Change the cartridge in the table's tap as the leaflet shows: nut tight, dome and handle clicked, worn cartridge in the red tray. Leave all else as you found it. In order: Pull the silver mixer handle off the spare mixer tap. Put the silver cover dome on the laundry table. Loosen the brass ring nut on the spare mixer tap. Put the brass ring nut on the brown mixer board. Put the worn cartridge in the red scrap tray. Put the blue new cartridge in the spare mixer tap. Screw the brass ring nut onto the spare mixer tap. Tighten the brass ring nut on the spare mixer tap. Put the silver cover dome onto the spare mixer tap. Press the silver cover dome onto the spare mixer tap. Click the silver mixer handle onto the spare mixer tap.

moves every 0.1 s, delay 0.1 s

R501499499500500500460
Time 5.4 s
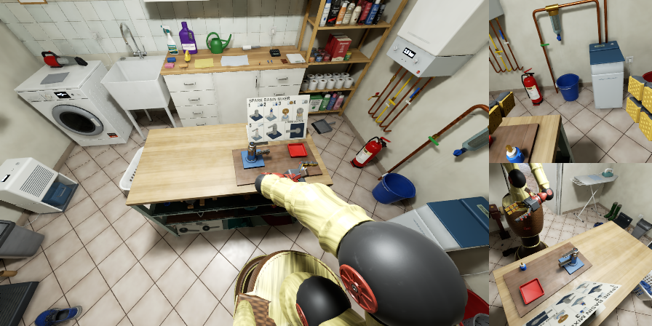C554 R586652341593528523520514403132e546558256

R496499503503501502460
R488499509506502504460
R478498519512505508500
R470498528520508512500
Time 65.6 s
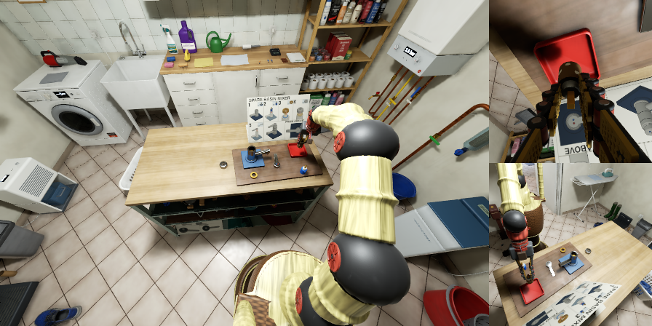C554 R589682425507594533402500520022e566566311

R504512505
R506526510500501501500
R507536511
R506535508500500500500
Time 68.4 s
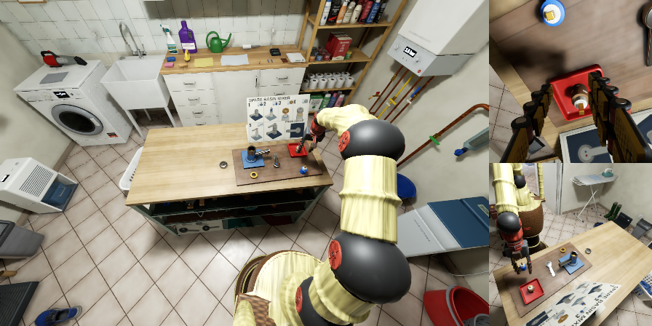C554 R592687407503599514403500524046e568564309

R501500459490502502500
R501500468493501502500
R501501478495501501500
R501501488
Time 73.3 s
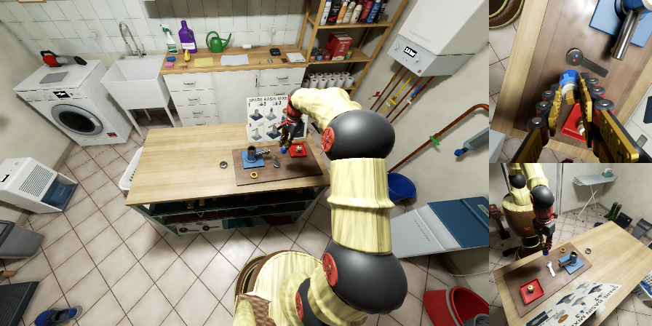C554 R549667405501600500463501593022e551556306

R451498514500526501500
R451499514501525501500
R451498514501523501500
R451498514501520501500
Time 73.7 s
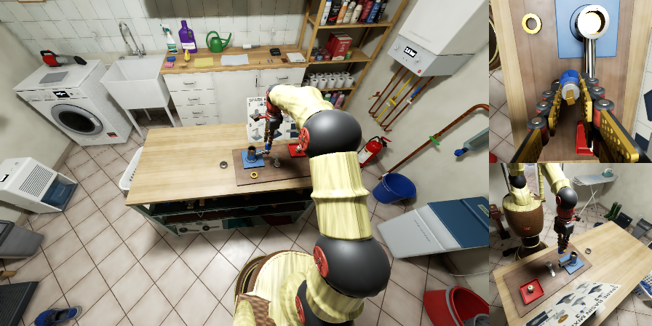C554 R531667411501600499494501600022e542561312

R456502512501516501500
R466506510501511501500
R479510505500506501500
R490510502
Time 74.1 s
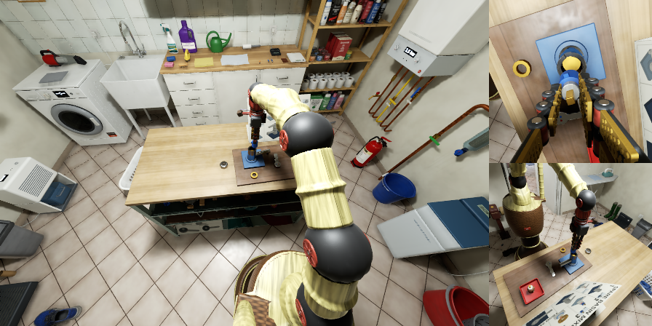C554 R516670415500600499512501599022e536566317

R497507500
R500502499501500500500
hold
hold
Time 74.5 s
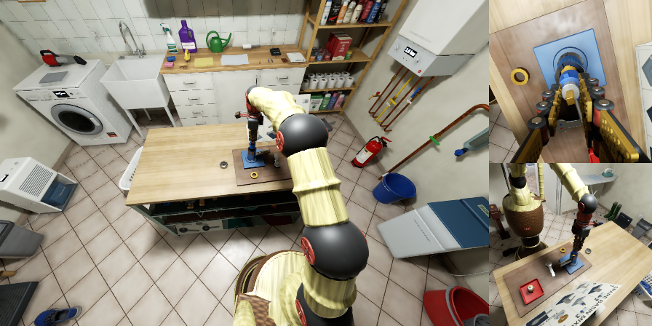C554 R514672416500600500512500599022e535567318

Re500511503
hold
hold
R501498498
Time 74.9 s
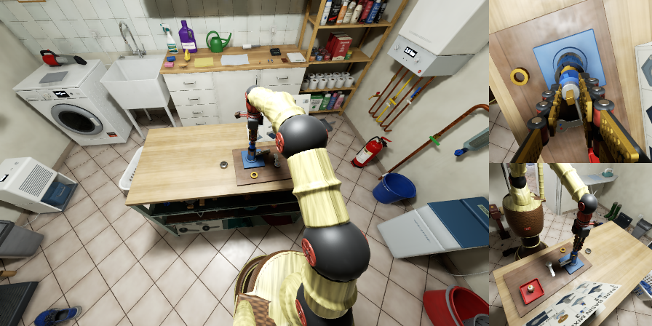C554 R514672416500600500512500599022e535568317

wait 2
R501500498
R501502498500499500500
R501504498
R501504498500499500500
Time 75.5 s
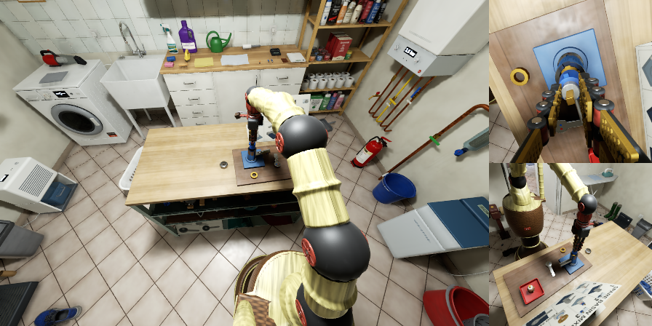C554 R514673416500600500511500599022e535569318

R501503498
R501503498
R501503498
R501503498
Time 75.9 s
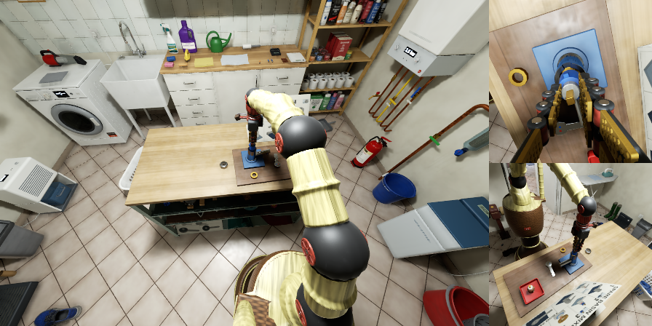C554 R514676415500600500511500599022e535569318

R501503499
R501503499
R501503499
R500503498
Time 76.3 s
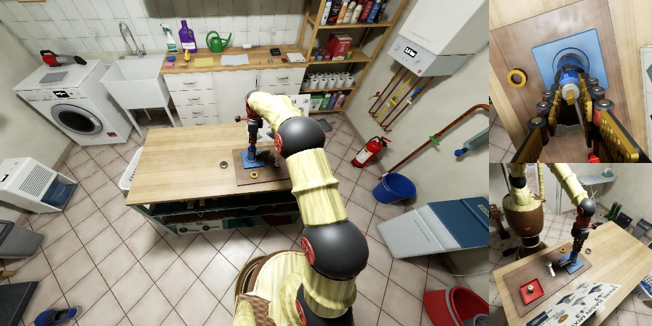C554 R514678416500600500511500599022e535570319

R500503498
R501502499
R501502499
R501503498
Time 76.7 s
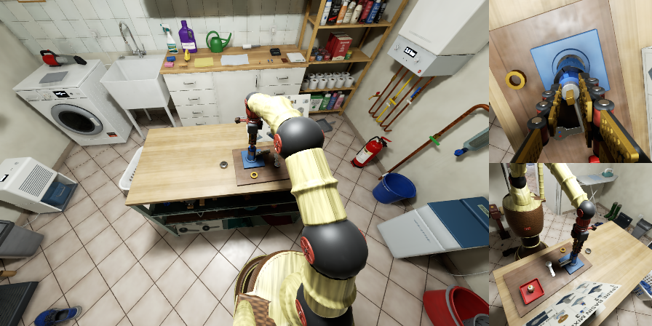C554 R514680416500600500511500599022e534571319

R501503498
R501503499
R501503499
R501503499
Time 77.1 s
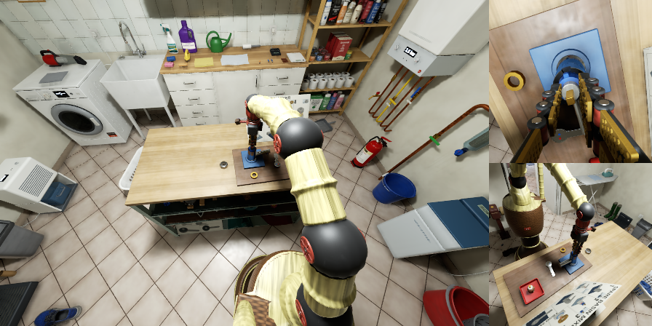C554 R514682416500600500511500599022e534572320

R501503498
R501503498
R501503498
R501503499
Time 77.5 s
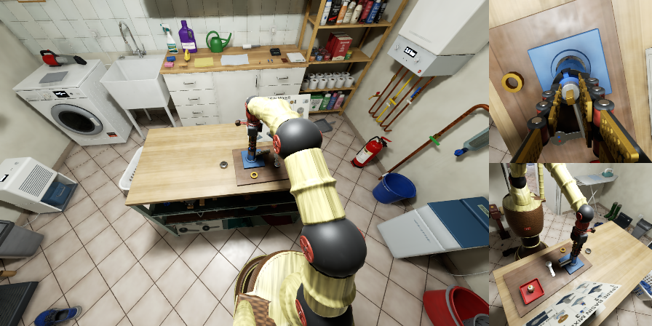C554 R514684416500600500511500599022e534573320

hold
R501498499
hold
hold
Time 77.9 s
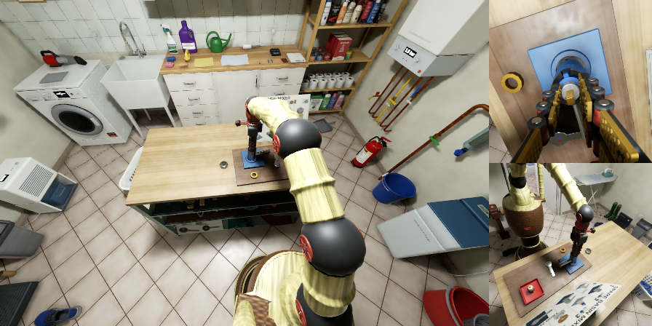C554 R514684416500600500511500599022e534573321

hold
hold
hold
R500498498
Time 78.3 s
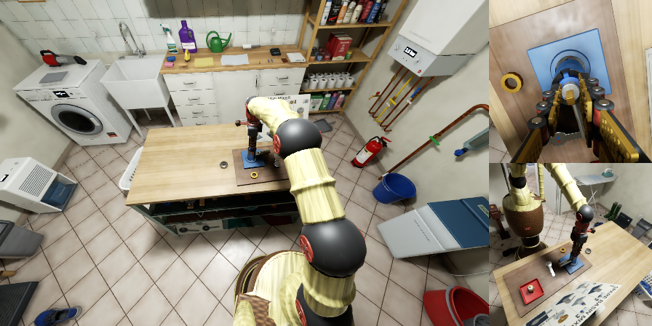C554 R514684416500600500511500599022e534573320

R500498497
hold
hold
R501498498500500500538
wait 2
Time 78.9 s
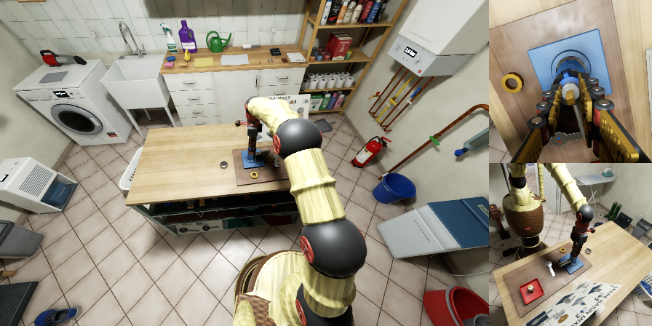C554 R514684415501600500511500599022e534573320

hold
hold
hold
hold
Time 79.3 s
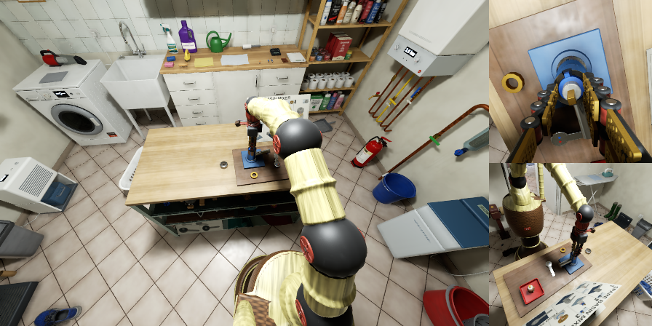C554 R514684415501600500511500599041e534573320

hold
hold
hold
R501495499500499501500
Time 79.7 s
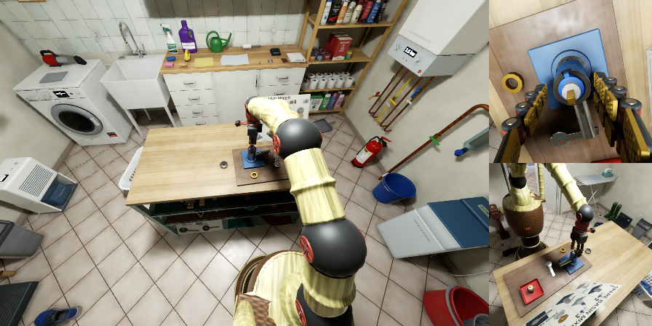C554 R514684415501600500511500599060e534573320

R501481499500493501500
R501466496500485500500
R502462482501472500500
R504470466500460500500
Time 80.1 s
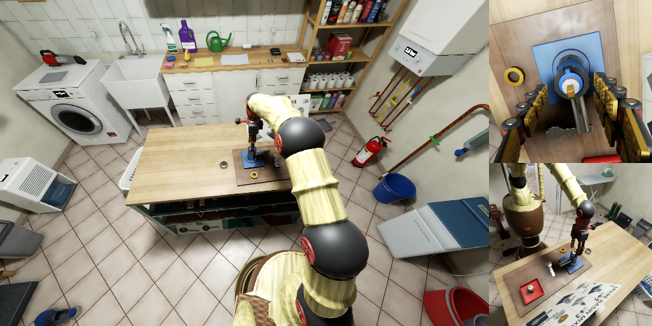C555 R514676414500600500494500600060e535566315

R506483456500453500500
R506495454499450500500
R506506455499450499500
R506514459499450499500
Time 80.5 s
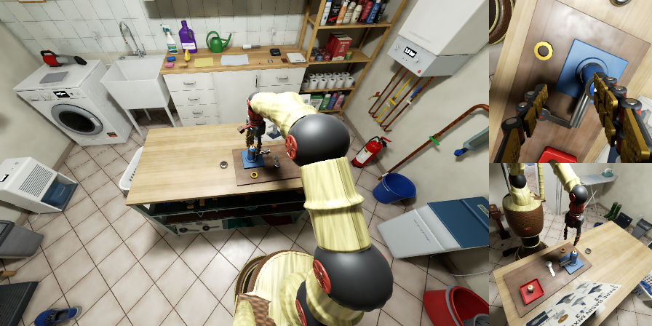C554 R516670397500600501431499572060e537555301

R505527468499450500500
R503538478499451500500
R502546489499456500500
R501546496500464500500
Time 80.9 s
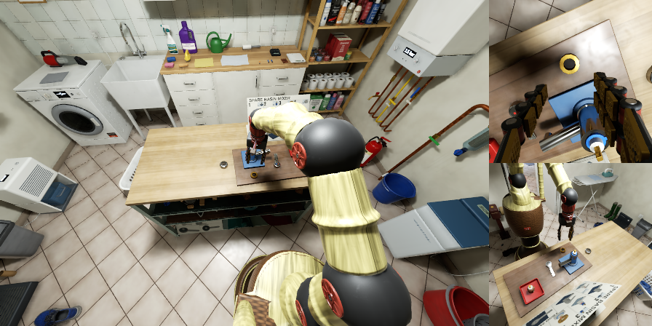C554 R517684385500600500400500507060e537557301

R501536498500477500500
R501523498500489500500
R501509498501496500500
R501502498
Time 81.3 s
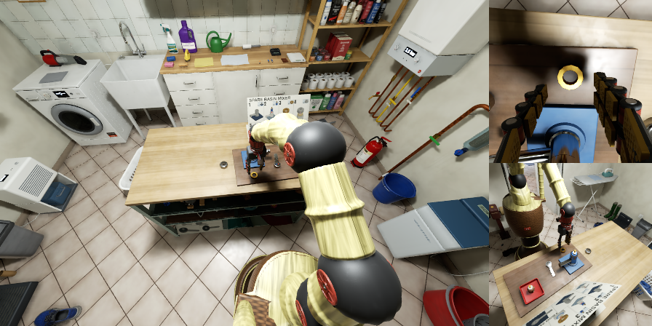C554 R518698384500600499403500477060e536562305

hold
hold
hold
hold
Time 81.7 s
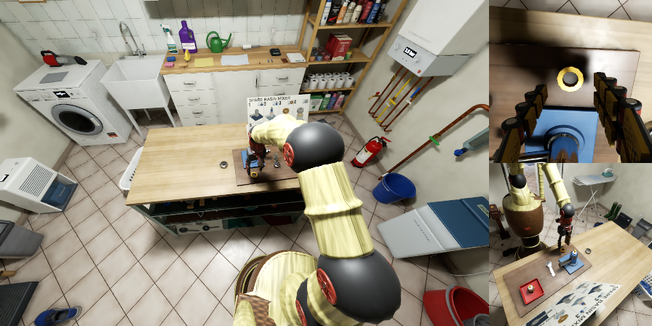C554 R517699384500600500403500477060e536562305

R501511499
R501523499
R501527499
R501521500
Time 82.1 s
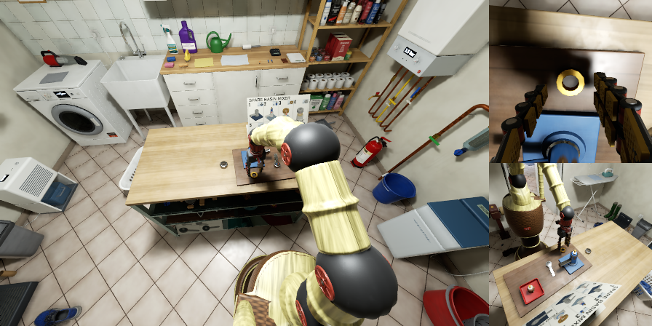C554 R517706385500600500403500477060e535567309

R501516499
R501510498
R501504498
hold
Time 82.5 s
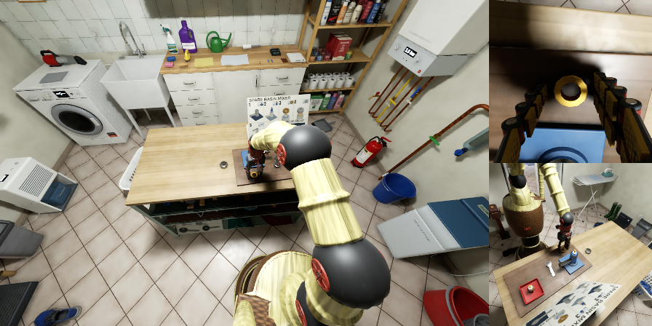C554 R518712384500600500403500477060e535569311

hold
hold
R501498499500500500460
R501498499500500500460
R500498499500500500460
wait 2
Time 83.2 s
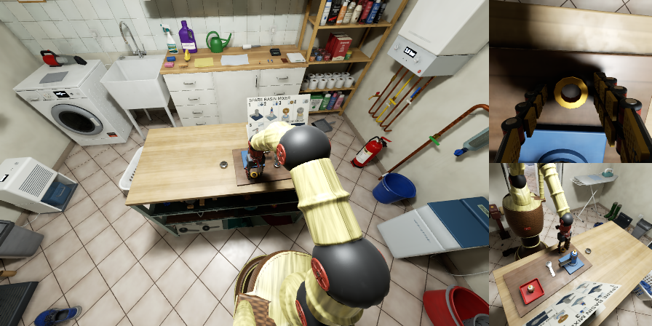C554 R518713385500600500403500477059e535570311

R501498499500500500460
R501498499500500500460
R501498499500500500460
hold
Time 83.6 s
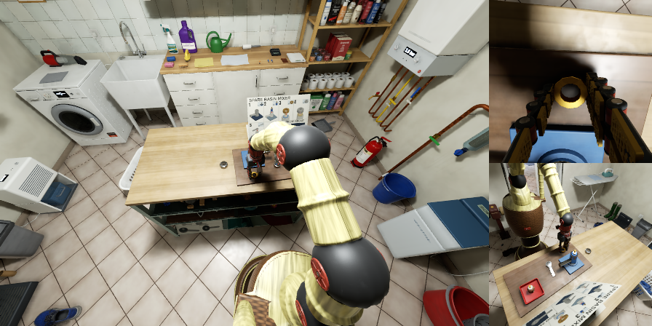C554 R518713385500600500403500477040e535570311

hold
R501492499
R501481499
R501466499500495500500
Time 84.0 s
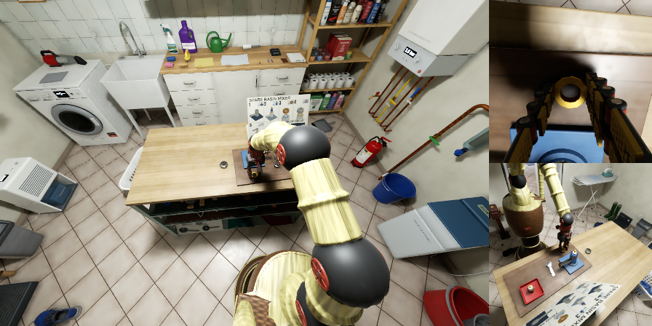C554 R518711384500600500403500477040e535568309

R501454498500485500500
R501447499500476500500
R500447500500470500500
R500451503499466500500
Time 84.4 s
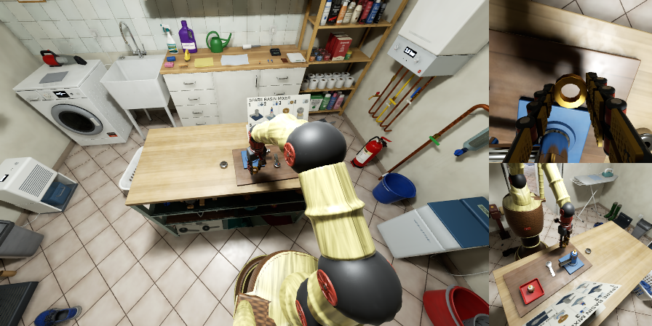C554 R518692385500600501412500453040e537558301

R500455510499465500500
R499461519499466500500
R498469528500466500500
R497479537500466500500
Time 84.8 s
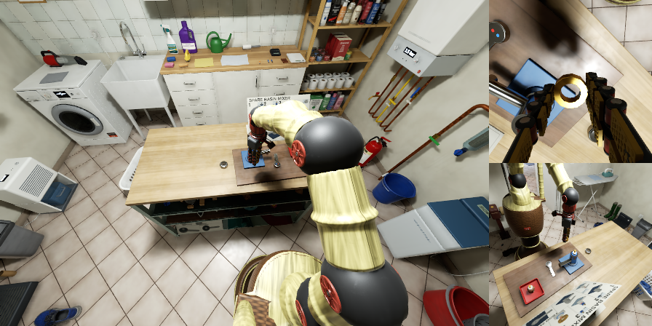C554 R517674391500600500446500416040e538555302

R496488545500466500500
R496496545501471500500
R496501539501478500500
R498504527502486500500
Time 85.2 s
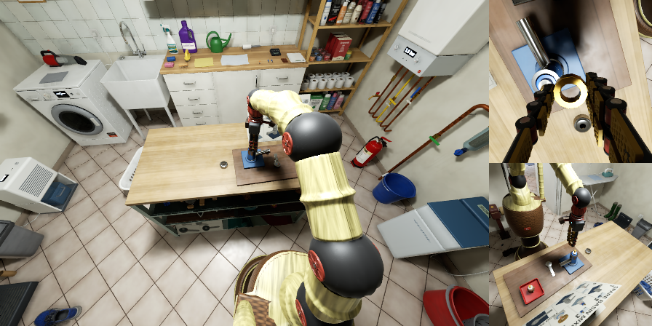C554 R515671409500600498489498401040e536565315

R499506515502493500500
R500505506
hold
hold
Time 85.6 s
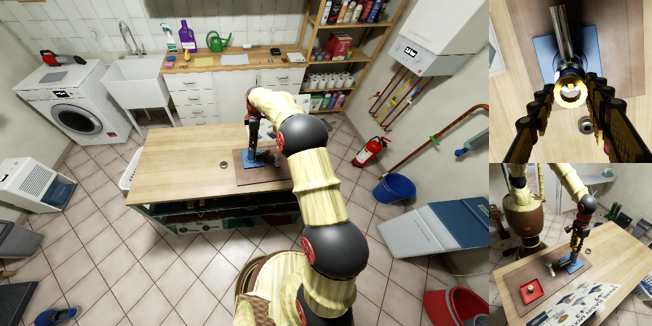C554 R515674416500600500499500400040e535568318

hold
hold
R501500499
R501502498
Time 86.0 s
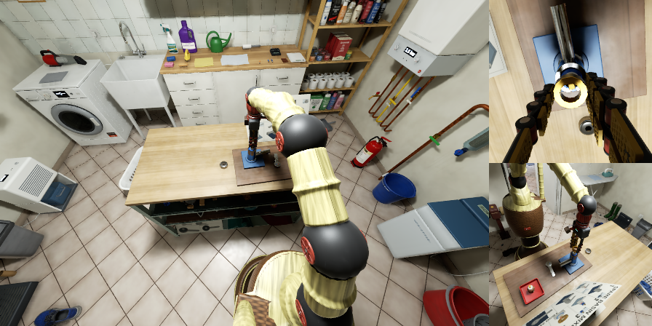C554 R515674416500600500499500400040e535568318

R501503498
R501503498
R501503498
R501503498
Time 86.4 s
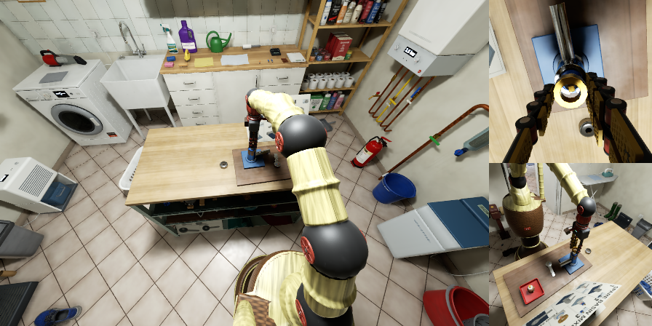C554 R515676416500600500499500400040e535569319

R500503498
R500503498
R501503498
R501503498
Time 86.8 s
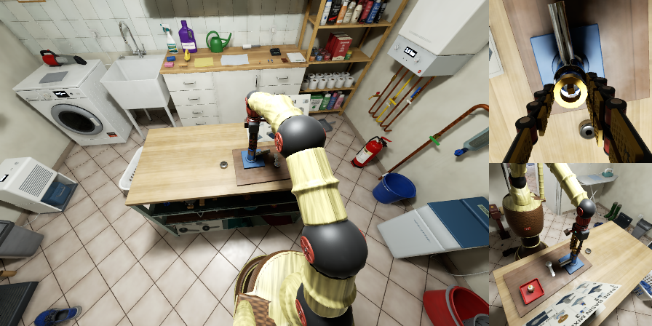C554 R515678416500600500498500400040e535570319

R501503498
R501503498
R501503499
R501504499
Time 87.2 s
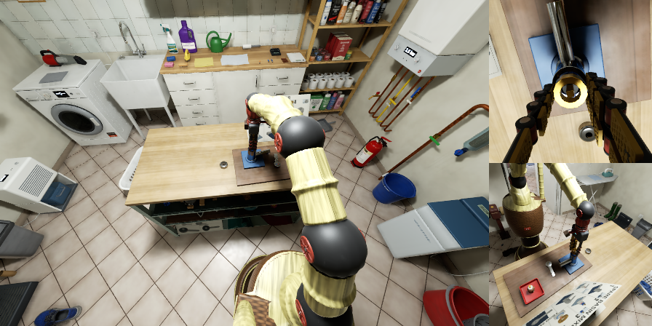C554 R515681415500600500498500400040e535571320

R501504499
R501503498
R501503498
R501503498
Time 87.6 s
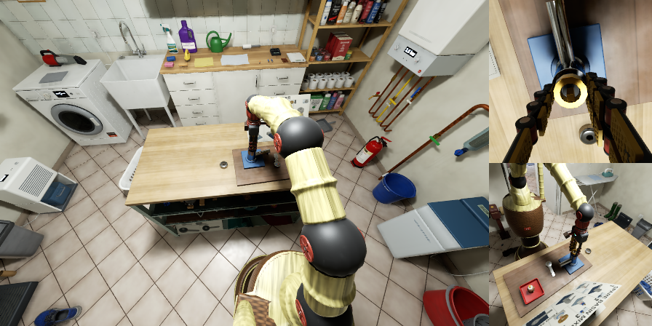C554 R515683415500600500498500400040e534571320

R501502498
R501498498
hold
hold
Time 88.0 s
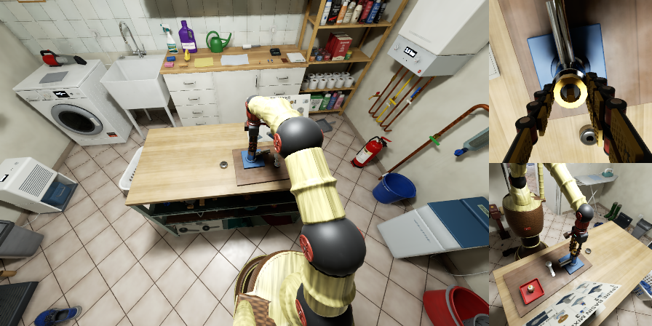C554 R515683416500600500498500400040e535572320

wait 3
R500499499
R500500499500503500500
R500500499500521500500
R500500499500539500500
